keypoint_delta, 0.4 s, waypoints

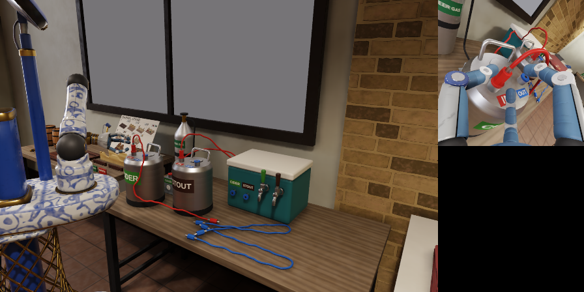R -491 427 1594, 98 17 15, 16 -10 -98, 45, tips 0 -30 146, 26 15 146, -27 15 147. Base. Camera 752, 0 26 96, 100 -1 0

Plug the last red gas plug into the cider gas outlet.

R517419497424550574475548606t500500500i500500500m501500500 B500500500
